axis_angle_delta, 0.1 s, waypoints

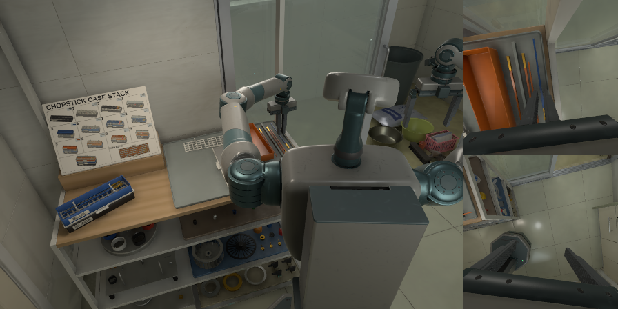R 469 -379 277, 0 0 -100, 0 -100 0, 128. L 769 119 43, -1 0 -100, 36 -93 0, 13. Base. Camera -570 186 951, 78 11 -61, 8 -99 -7

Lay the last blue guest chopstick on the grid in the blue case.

right position: 0.0 0.1 0.0; rotation: -0.38 -0.92 0.00 0.1
left position: 0.5 0.0 -0.4; rotation: 0.28 -0.96 -0.01 0.6
base: 0.0 -0.1 -0.1
